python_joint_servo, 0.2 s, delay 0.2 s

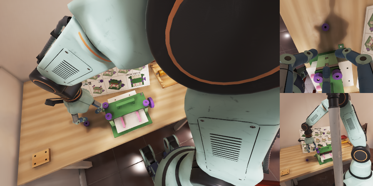R joints -45 13 110 -10 49 95, 300 305 142, 1 1 -100, 72 -69 0, 43, tips 0 -30 146, 25 15 146, -26 15 147. Torso joints 189. Base. Head -22 60. Camera 39 185 642, 46 -19 -87, -37 -93 0
arm.servo_j([-0.785, 0.223, 1.928, -0.176, 0.856, 1.659])
arm.gripper.move(0.043)
arm.move_thumb(0.000, -0.030, 0.146)
arm.move_index(0.025, 0.015, 0.146)
arm.move_middle(-0.026, 0.015, 0.147)
torso.move(0.189)
base.move(0.000, 0.000, 0.000)
head.move(-0.383, 1.048)

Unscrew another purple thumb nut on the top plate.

arm.servo_j([-0.625, -0.014, 2.125, -0.145, 0.885, 2.211])
arm.gripper.move(0.044)
arm.move_index(0.026, 0.015, 0.146)
head.move(-0.382, 1.046)
